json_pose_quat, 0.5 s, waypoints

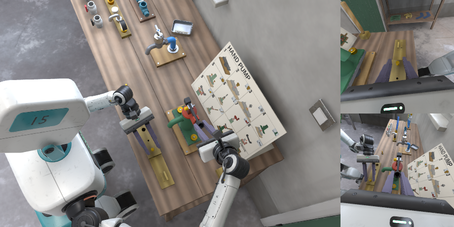R 520 -141 270, 11 76 -64, 99 -14 0, 22. L 355 -64 52, 3 -77 -64, -100 -4 0, 40. Base. Camera 212 -410 1375, 20 31 -93, 85 -53 1
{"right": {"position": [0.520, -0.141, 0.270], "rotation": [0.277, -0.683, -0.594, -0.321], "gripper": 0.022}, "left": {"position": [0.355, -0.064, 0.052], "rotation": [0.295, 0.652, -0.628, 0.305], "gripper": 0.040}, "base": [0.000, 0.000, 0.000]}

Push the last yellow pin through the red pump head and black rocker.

{"right": {"rotation": [0.277, -0.683, -0.594, -0.322], "gripper": 0.012}, "left": {"gripper": 0.000}}
